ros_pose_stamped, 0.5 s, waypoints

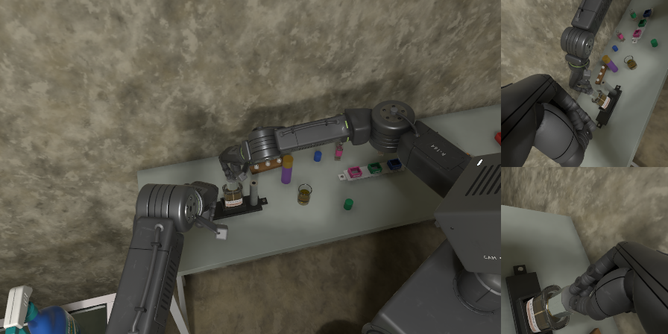R 642 -12 1044, 0 0 -100, 98 18 0, 2, tips 13 30 105, 20 42 106, 5 47 106, -8 34 55, -18 33 50. L 459 187 1255, 0 0 -100, -54 84 0, 0, tips 17 -37 67, 14 -40 105, 5 -37 63, -8 -34 56, -18 -33 50. Base. Camera 106 391 1902, 47 -42 -78, -66 -75 0
right_pose: {position: {x: 0.6424, y: -0.0115, z: 1.0444}, orientation: {x: -0.639, y: -0.769, z: -0.001, w: 0.000}}
right_gripper: {position: 0.0021}
right_thumb: {thumb_x: 0.0129, thumb_y: 0.0297, thumb_z: 0.1047}
right_index: {index_x: 0.0202, index_y: 0.0421, index_z: 0.1056}
right_middle: {middle_x: 0.0052, middle_y: 0.0467, middle_z: 0.1055}
right_ring: {ring_x: -0.0084, ring_y: 0.0338, ring_z: 0.0554}
right_little: {little_x: -0.0183, little_y: 0.0328, little_z: 0.0503}
left_pose: {position: {x: 0.4586, y: 0.1866, z: 1.2549}, orientation: {x: -0.282, y: 0.959, z: -0.001, w: 0.001}}
left_gripper: {position: 0.0000}
left_thumb: {thumb_x: 0.0174, thumb_y: -0.0370, thumb_z: 0.0674}
left_index: {index_x: 0.0144, index_y: -0.0402, index_z: 0.1046}
left_middle: {middle_x: 0.0049, middle_y: -0.0365, middle_z: 0.0627}
left_ring: {ring_x: -0.0082, ring_y: -0.0339, ring_z: 0.0556}
left_little: {little_x: -0.0184, little_y: -0.0327, little_z: 0.0499}
base: {forward: 0.0000, left: 0.0000, turn_left: 0.000}

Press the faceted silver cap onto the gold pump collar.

right_pose: {position: {x: 0.6417, y: -0.0110, z: 1.0328}, orientation: {x: -0.639, y: -0.769, z: -0.001, w: 0.000}}
right_gripper: {position: 0.0000}
right_thumb: {thumb_x: 0.0136, thumb_y: 0.0406, thumb_z: 0.1022}
right_index: {index_x: 0.0189, index_y: 0.0385, index_z: 0.1040}
right_middle: {middle_x: 0.0052, middle_y: 0.0383, middle_z: 0.1036}
right_ring: {ring_x: -0.0085, ring_y: 0.0337, ring_z: 0.0548}
right_little: {little_x: -0.0173, little_y: 0.0328, little_z: 0.0493}
left_pose: {position: {x: 0.4577, y: 0.1865, z: 1.2552}, orientation: {x: -0.282, y: 0.959, z: -0.002, w: 0.001}}
left_thumb: {thumb_x: 0.0174, thumb_y: -0.0371, thumb_z: 0.0673}
left_index: {index_x: 0.0144, index_y: -0.0405, index_z: 0.1057}
left_middle: {middle_x: 0.0052, middle_y: -0.0369, middle_z: 0.0635}
left_ring: {ring_x: -0.0082, ring_y: -0.0338, ring_z: 0.0560}
left_little: {little_x: -0.0177, little_y: -0.0328, little_z: 0.0500}
